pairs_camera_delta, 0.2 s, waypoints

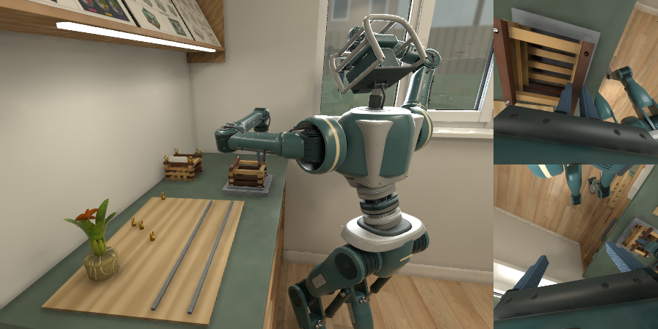R 450 -330 1176, 2 94 34, -89 17 -43, 110. L 71 -24 1281, 3 95 30, 98 2 -19, 15. Base. Camera 550, -2 -94 -34

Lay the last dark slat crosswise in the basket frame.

R: position x=+0 y=+0 z=+0 | L: position x=-1 y=+4 z=+3 rotation rx=-0.1 ry=+0.0 rz=-0.2 grip=-15 | base forward=+0 left=+0 turn_left=+0.0
